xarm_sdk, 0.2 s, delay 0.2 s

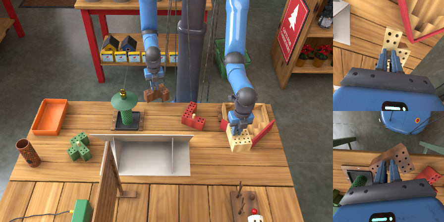R 338 -136 112, 0 0 -100, -40 92 0, 13. L 614 296 187, -1 0 -100, -34 94 0, 13. Base. Camera 1413 147 1201, -64 -13 -76, -19 98 0
right.set_servo_cartesian([337.6, -136.2, 112.2, -179.9, -0.1, -156.3])
right.set_gripper_position(118)
left.set_servo_cartesian([614.1, 295.8, 186.6, 180.0, -0.4, -160.1])
left.set_gripper_position(115)
base.move(0.0, 0.0, 0.0)

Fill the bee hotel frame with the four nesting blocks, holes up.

right.set_servo_cartesian([337.0, -136.3, 112.9, -180.0, 0.0, -156.3])
right.set_gripper_position(2)
left.set_servo_cartesian([613.3, 295.6, 187.7, 180.0, -0.2, -160.2])
left.set_gripper_position(0)
base.move(-2.0, -36.9, 12.3)
